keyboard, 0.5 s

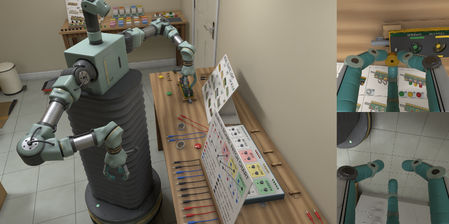R -254 908 801, -2 100 -1, -9 -1 -100, 35, tips 0 -25 147, 22 13 147, -22 13 147. L 93 903 1547, 0 100 0, -58 0 82, 19, tips 0 16 146, 16 -9 146, -16 -9 146. Base. Camera 1016, -2 58 81, 100 4 0

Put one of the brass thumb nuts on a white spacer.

R> x1 L> d1 f7 w1 x15
